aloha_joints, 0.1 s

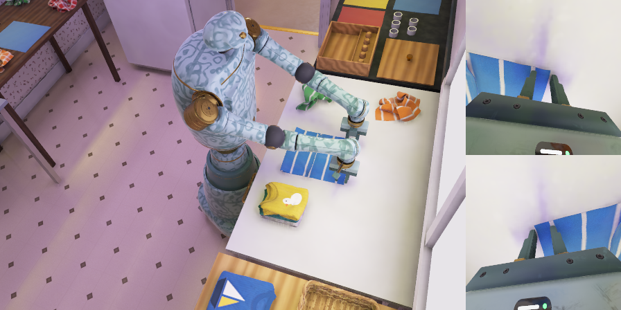R joints 52 -21 14 47 118 113 58, 573 -98 814, -2 0 -100, -100 1 2, 28. L joints 58 6 -47 52 74 -110 -24, 573 120 815, -1 -1 -100, 100 0 -1, 28. Torso joints 347. Base. Camera 642 -1105 2279, -30 54 -79, 93 35 -11
[1.007, 0.101, -0.814, 0.905, 1.285, -1.913, -0.419, 0.26, 0.913, -0.371, 0.239, 0.820, 2.064, 1.973, 1.018, 0.25, 0.347, 0.000, 0.000, 0.000]

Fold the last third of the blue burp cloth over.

[1.008, 0.098, -0.816, 0.894, 1.279, -1.902, -0.427, 0.26, 0.915, -0.372, 0.243, 0.808, 2.068, 1.960, 1.027, 0.25, 0.347, 0.000, 0.000, 0.000]
